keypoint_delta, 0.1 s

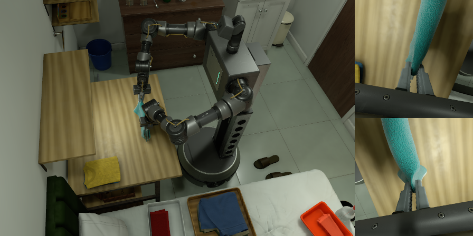R -171 1514 1180, -11 99 -13, -96 -14 -25, 9. L -116 1512 956, -18 98 13, 96 14 24, 12. Base. Camera 2429, 4 82 56, 100 -5 0

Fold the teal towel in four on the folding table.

R500500500496500500504501502 L500500500496499499505501501 B500500500
